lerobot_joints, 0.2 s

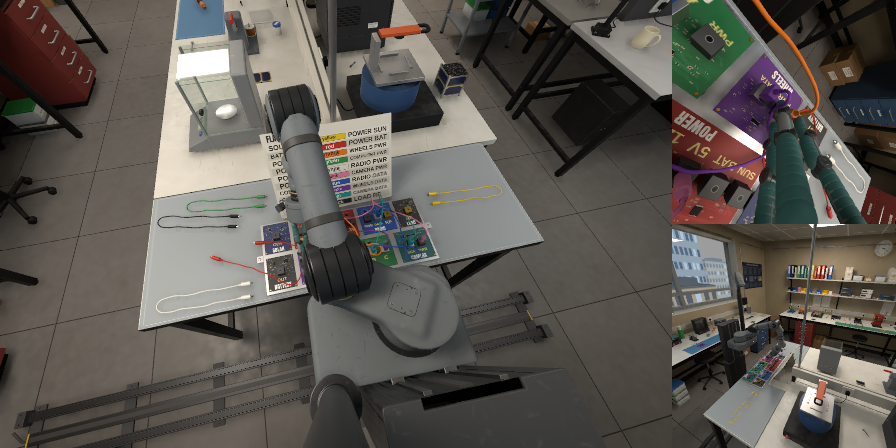R joints -57 50 63 106 -5 57 68, 307 192 916, -62 6 -78, -78 -9 62, 26. Torso joints 893. Base. Camera 3 158 1707, 46 -8 -89, -17 -98 0
{"j1.pos": -57.0, "j2.pos": 49.8, "j3.pos": 63.1, "j4.pos": 106.4, "j5.pos": -5.0, "j6.pos": 57.3, "j7.pos": 68.2, "grip.pos": 20, "t1.pos": 893.1, "forward.pos": 0.0, "left.pos": 0.0, "turn_left.pos": 0.0}

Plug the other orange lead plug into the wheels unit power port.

{"j1.pos": -55.6, "j2.pos": 48.4, "j3.pos": 61.9, "j4.pos": 105.3, "j5.pos": -6.1, "j6.pos": 60.1, "j7.pos": 67.8, "grip.pos": 21, "t1.pos": 893.1, "forward.pos": 0.0, "left.pos": -0.2, "turn_left.pos": 0.0}
